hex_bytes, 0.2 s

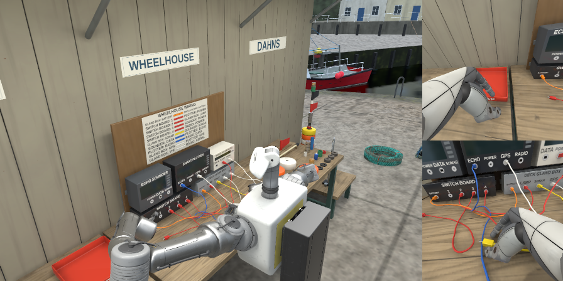R 67 1149 1491, -55 77 -33, -51 0 86, 13, tips 15 30 134, 17 73 135, 6 47 80, -11 44 71. L -345 915 1038, 12 91 40, 96 0 -29, 16, tips 15 -28 134, 16 -74 135, 7 -47 80, -11 -44 71. Base. Camera 1168, -1 38 92, 100 3 0

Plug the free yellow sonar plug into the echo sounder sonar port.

7ED7FE821800800800F198008008008027BB802800800800800800800800800800800800800D89800800800800800800800800800800800800800800800
